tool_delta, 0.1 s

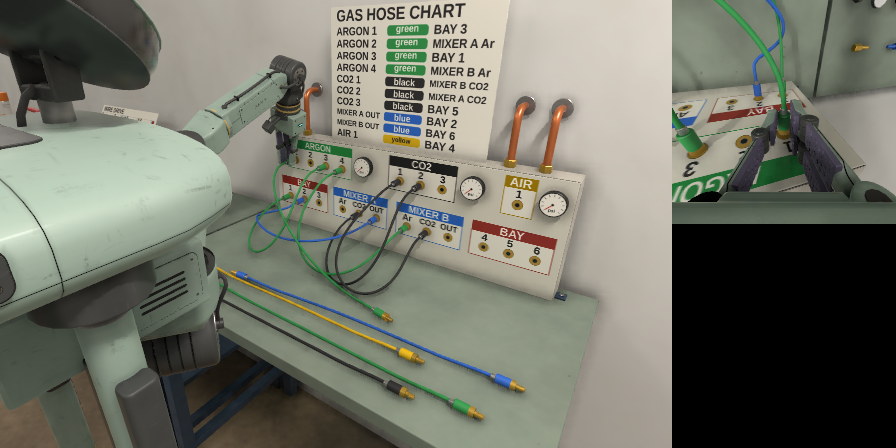R -136 304 1141, -8 94 32, -77 -26 58, 15. Base. Camera 519, 0 41 91, 100 1 0

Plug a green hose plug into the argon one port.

R490500503500497500485 B500500500
